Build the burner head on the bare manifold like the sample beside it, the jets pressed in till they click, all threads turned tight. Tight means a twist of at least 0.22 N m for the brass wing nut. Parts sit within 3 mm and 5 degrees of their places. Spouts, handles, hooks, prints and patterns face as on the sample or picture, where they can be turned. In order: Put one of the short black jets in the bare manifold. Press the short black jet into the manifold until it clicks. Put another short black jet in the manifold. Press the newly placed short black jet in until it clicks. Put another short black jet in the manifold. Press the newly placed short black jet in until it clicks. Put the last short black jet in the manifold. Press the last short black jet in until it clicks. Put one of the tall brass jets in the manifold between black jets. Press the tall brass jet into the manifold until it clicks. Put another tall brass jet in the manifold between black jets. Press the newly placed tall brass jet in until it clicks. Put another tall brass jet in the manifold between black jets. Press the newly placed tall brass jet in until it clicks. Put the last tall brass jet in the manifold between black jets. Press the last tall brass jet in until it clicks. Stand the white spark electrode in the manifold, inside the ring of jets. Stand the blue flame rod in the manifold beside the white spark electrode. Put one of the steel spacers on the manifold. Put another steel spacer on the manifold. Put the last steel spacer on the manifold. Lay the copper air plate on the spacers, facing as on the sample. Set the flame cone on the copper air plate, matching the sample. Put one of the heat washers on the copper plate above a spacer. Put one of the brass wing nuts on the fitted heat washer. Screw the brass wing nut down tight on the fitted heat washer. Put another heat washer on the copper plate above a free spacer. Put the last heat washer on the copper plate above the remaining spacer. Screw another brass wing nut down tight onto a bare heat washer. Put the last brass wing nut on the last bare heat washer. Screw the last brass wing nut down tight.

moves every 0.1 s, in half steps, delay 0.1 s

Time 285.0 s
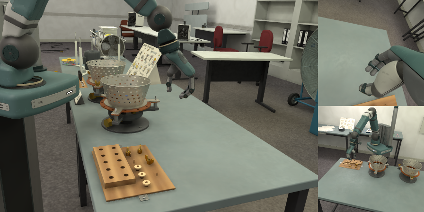C519 R515563473481596520592525470031t515524625i524569625m507570625e423457471

hold
R501500494
hold
hold
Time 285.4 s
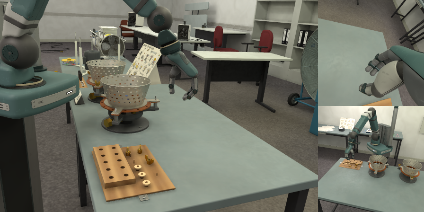C519 R516563471483597519593523471031t515524625i524569625m507570625e424457470

hold
B499500500
B491500498
B478500496
B465500494
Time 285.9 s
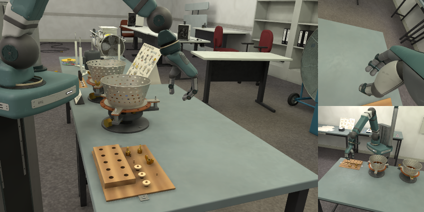C519 R514563471482596519593523470031t515524625i524569625m507570626e420457472

B454500493
B445500491
B439501489
B437501489
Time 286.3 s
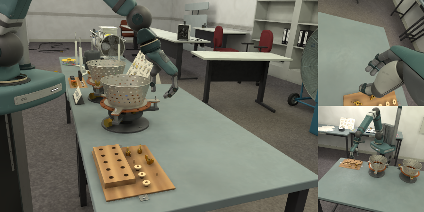C519 R494563477483597520592523468031t515524625i524569625m507570625e399457479

B438501490
B442500492
B449500492
B458500493
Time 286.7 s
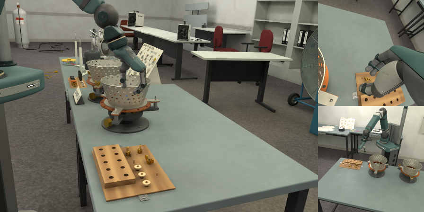C519 R470562483484597520591523466031t515524625i524569625m507570625e376457488

B469500493
B483500497
hold
hold
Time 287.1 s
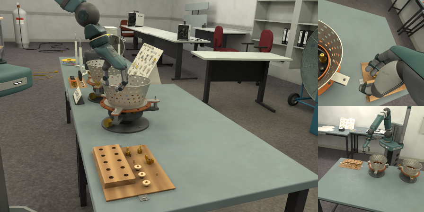C519 R459562486484597520591522464031t515524625i524569625m507570626e368457491

hold
hold
hold
Rt500497500i500505501m499497498
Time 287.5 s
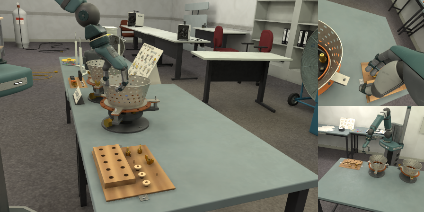C519 R460562486484597520591523464031t515524625i524569625m507570625e368457491

Rt499487502i498516503m498484488
Rt500474501i496528501m499474469
Rt500469498i493529497m500479459
Rt501477496i494519496m501493468
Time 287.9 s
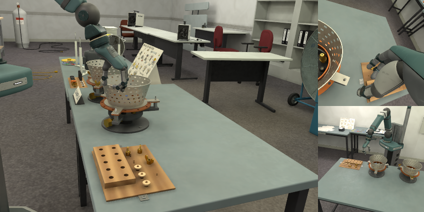C519 R460563486484597520591523464050t515505627i521592627m505547603e368457491

Rt500488497i496509497m501499484
Rm501499494
Rm500499495
Rm500500496
